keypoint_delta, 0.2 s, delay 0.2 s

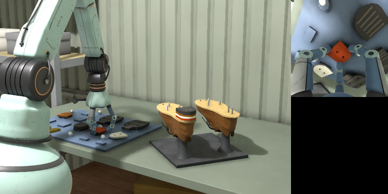R -181 484 1560, 0 100 1, 47 -1 88, 52, tips 0 -34 146, 30 17 146, -29 17 146. Base. Camera 1295, 0 23 97, 100 1 0

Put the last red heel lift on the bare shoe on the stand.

R501451500505500514495501484t500508497i487494496m512493496
